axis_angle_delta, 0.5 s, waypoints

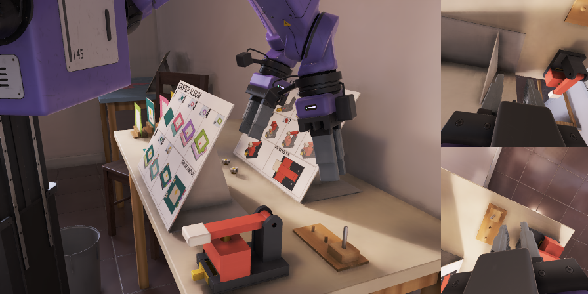R 556 -84 976, 21 -13 -97, -42 -91 4, 22. L 409 132 979, -34 -21 -92, 50 -86 1, 37. Base. Camera 470 -656 1190, -15 94 -30, 99 16 -1

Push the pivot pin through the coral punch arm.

right position: 3.5 5.7 -7.7; rotation: 0.01 -0.64 -0.77 7.1
left position: -7.8 6.3 1.3; rotation: 0.62 0.69 -0.37 0.6
base: 0.0 0.0 0.0
